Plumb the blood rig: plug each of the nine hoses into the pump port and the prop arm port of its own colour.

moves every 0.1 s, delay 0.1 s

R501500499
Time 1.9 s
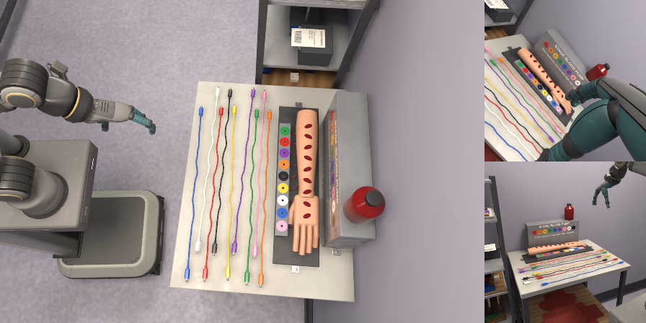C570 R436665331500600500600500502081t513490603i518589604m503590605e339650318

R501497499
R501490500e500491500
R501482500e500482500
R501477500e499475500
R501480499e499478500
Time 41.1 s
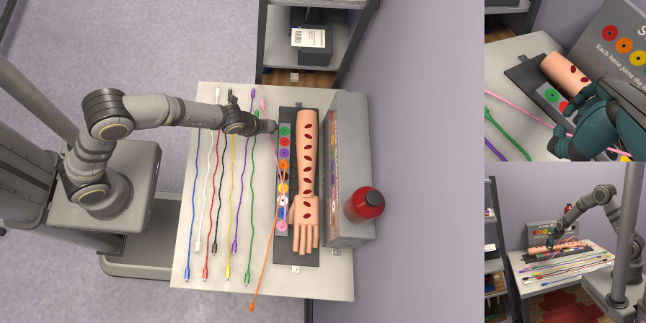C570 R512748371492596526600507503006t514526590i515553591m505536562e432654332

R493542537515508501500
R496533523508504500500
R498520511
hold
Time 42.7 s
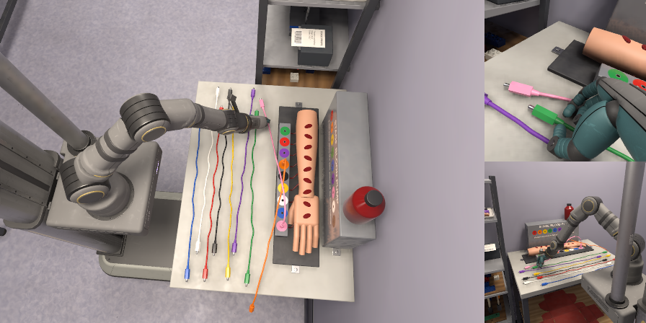C570 R508771390494588548599511493006t514526590i515553591m505536562e445667338

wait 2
Ri500500501
hold
Rt500504500i500496501
hold
Rt500504500i500495500
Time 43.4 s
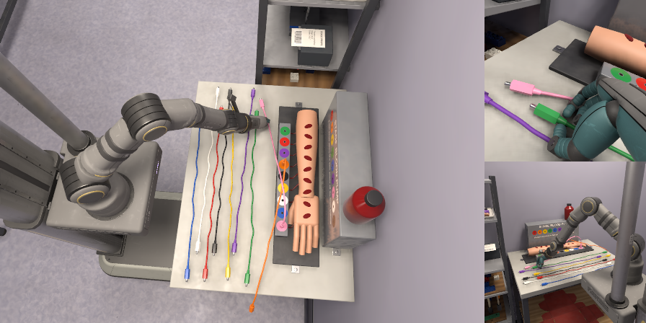C570 R508771390494588548599510493004t515527590i515552591m505536562e445668338

Rt500503500i501495500
Ri501495500
Rt500500499i500499499
Rt501506497i501494497m500500498
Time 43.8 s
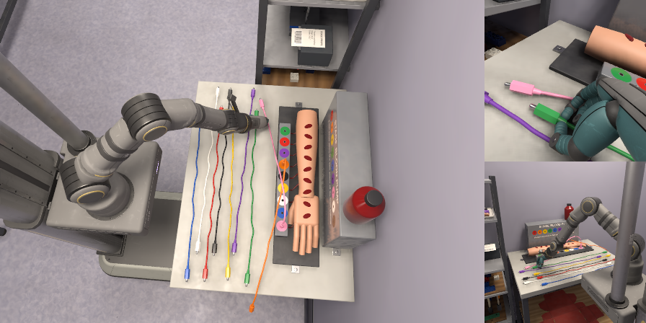C570 R508771390494588548599510493000t515530591i516547592m505536562e445668338

Rt502511494i502490494m500500497
R500492499499500499500t501508496i501492496
R500477499497500498500t501505498i501496498m500500497
R500460499493497493500
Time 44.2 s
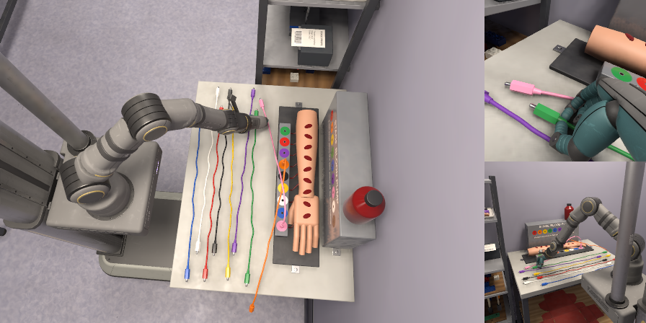C570 R508771390494588547599510493000t515531590i516546591m505536559e445668338

R501447497488492487500m500500497
R502441495483485479500i501495497
R504438492477478472500t501507497i501494497m500500497
R505442490473472467500t501508496i501493496
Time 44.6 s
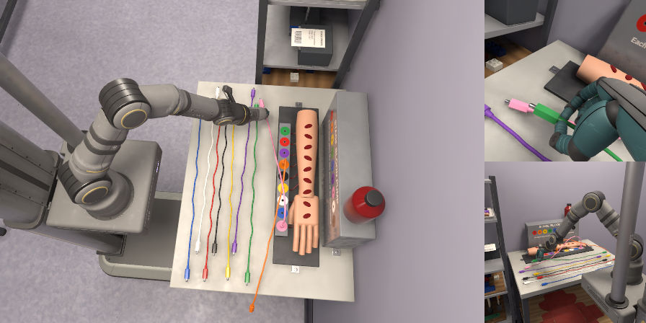C570 R509757389502593537600498500000t515531590i516546591m505536556e433659343

R507449489471468465500t501509495i501492495m500500498
R508458488469468465500t501510495i502491495m500501498
R509466488468469465500t501511494i502490494
R509474489466471466500
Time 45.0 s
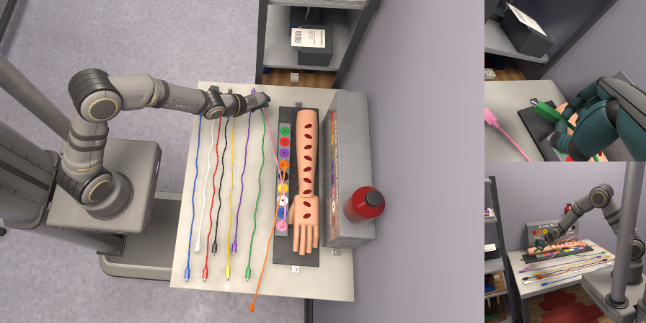C570 R512739385531594512586467538000t515531590i516546591m505537554e422653342

R509482489463473467500
R512492489460475469500t501509495i501491495m500501500
R516502488458477471500t501506497i501494497e498514526
R522514488458479475500t500504498i499495498e506522531
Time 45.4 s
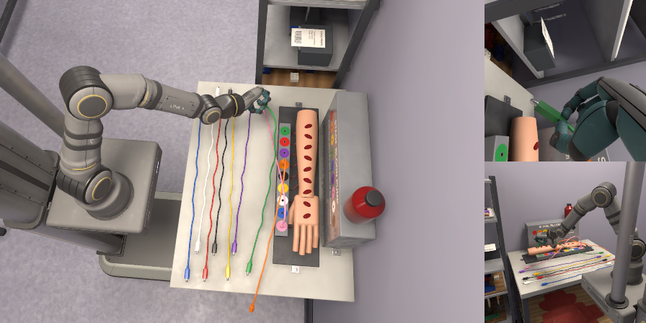C570 R516732381564577491554464577000t515531590i517545591m505537553e418652344

R528525488462482480500
R531533490470486486500t501505498
R531538492481492493500
R529536495491496497500i501494497
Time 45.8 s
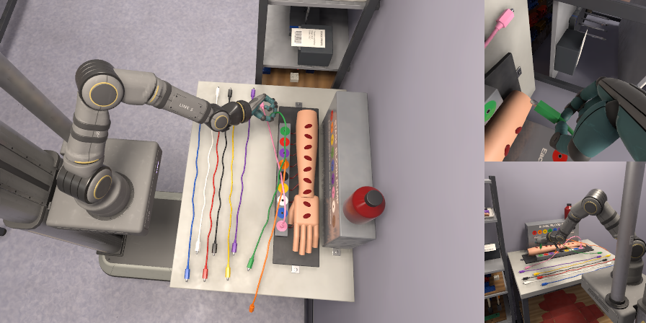C570 R525737377584551479528493596000t514531590i516546592m505538553e422660354

R528531496t501507497i502493496
R522522497t501508496i502492495
R514512497t501509495i501491494
Rt500506497i499494496
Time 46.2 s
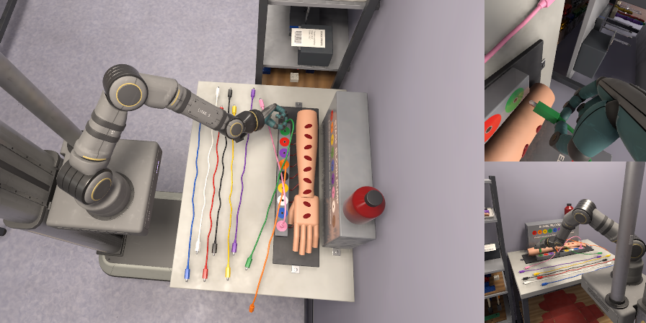C570 R534748376586547478525501597000t515531590i518545592m505538553e431671359

Ri497496497
Rt501505498
hold
hold
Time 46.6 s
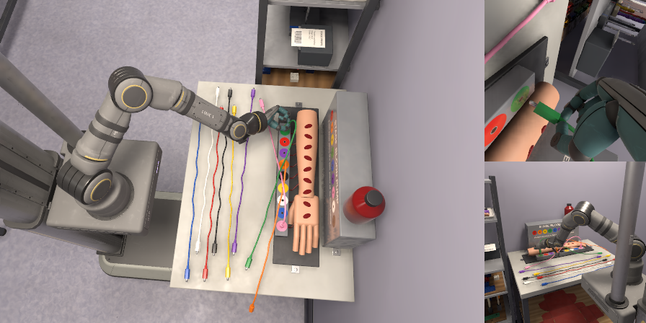C570 R536749375586547478525500597000t514531590i516546592m505538553e432672359

hold
R500503498
R501506498
R501509497
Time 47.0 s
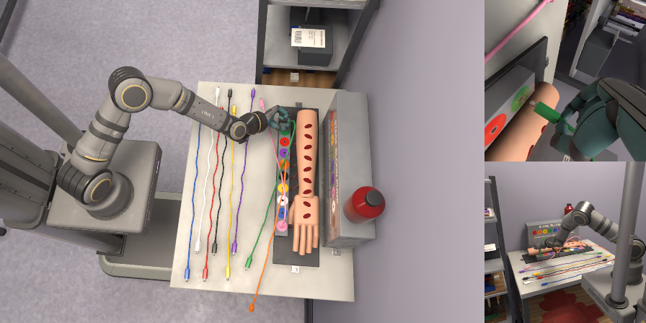C570 R536749375586547478525500597000t514531590i516546592m505538553e432672359

R501509498
R500508498
hold
R497503500
